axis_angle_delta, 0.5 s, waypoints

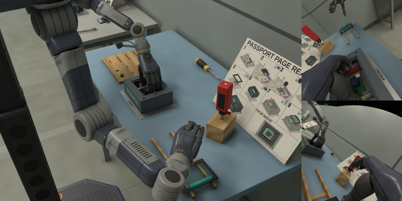R 342 -469 152, 47 47 -74, 53 52 67, 96, tips 15 -12 123, 21 106 124, 4 106 125, -13 107 122, -28 104 102. L 421 4 70, -12 -3 -99, -2 100 -3, 85, tips 11 3 125, 23 -102 123, 4 -90 125, -13 -102 122, -28 -104 102. Base. Camera -27 -1079 845, 32 74 -59, 90 -43 -6

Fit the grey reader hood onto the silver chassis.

right position: 0.0 0.0 0.0; thumb: 0.0 0.0 0.0
left position: 0.0 0.0 -0.3; rotation: -0.18 -0.98 -0.03 0.1; gripper: 9.6; thumb: 0.1 1.8 -0.6; index: 0.1 -0.9 -0.3; middle: 0.0 0.0 0.0; ring: -0.2 -1.0 -0.3; little: 0.0 0.0 0.0
base: 0.0 0.0 0.0
